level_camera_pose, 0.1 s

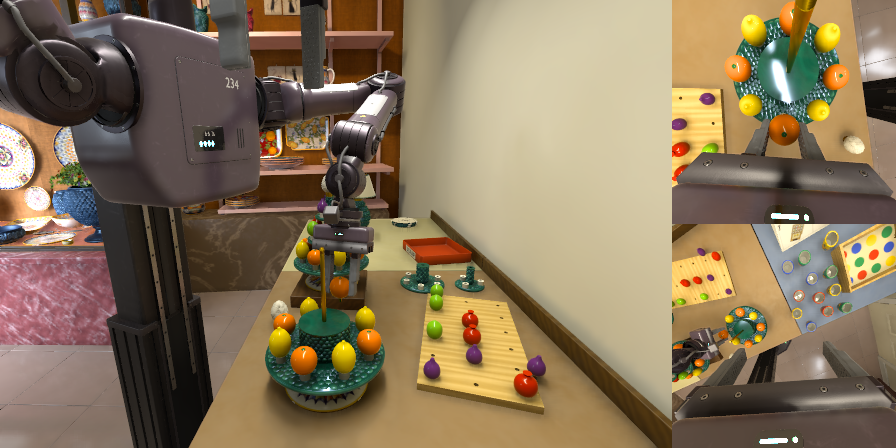R -46 -62 314, 0 100 0, -40 0 -92, 110. L 3 282 602, -7 98 -19, -93 0 37, 38. Base. Camera 1290, -1 25 97, 100 2 0
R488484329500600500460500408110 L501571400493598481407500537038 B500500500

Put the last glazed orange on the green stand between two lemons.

L501573400493598481407500537029
